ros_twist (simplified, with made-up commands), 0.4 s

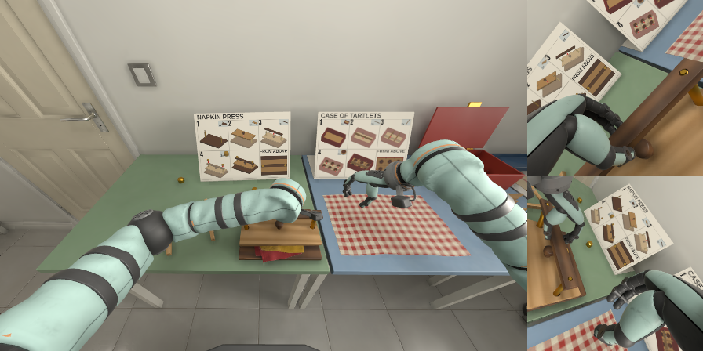R 469 -254 201, 0 0 -100, 86 50 0, 32, tips 13 17 104, 20 62 105, 6 62 105. L 480 -55 116, -1 1 -100, -100 1 1, 23, tips 13 -20 105, 20 -56 105, 5 -56 105. Base. Head 0 34. Camera 151 -2 571, 74 0 -67, 0 -100 0

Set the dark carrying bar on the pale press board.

right_twist: {linear: {x: 0.000, y: 0.000, z: 0.000}, angular: {x: 0.00, y: 0.00, z: 0.00}}
right_gripper: {position: 0.032}
right_thumb: {thumb_x: 0.000, thumb_y: 0.000, thumb_z: 0.000}
right_index: {index_x: 0.000, index_y: 0.000, index_z: 0.000}
right_middle: {middle_x: 0.000, middle_y: 0.000, middle_z: 0.000}
left_twist: {linear: {x: -0.001, y: 0.000, z: -0.008}, angular: {x: 0.00, y: 0.00, z: 0.00}}
left_gripper: {position: 0.009}
left_thumb: {thumb_x: 0.000, thumb_y: 0.000, thumb_z: 0.000}
left_index: {index_x: 0.000, index_y: 0.000, index_z: 0.000}
left_middle: {middle_x: 0.000, middle_y: 0.000, middle_z: 0.000}
cmd_vel: {linear: {x: 0.000, y: 0.000}, angular: {z: 0.000}}
head: {pan: 0.00, tilt: 0.00}
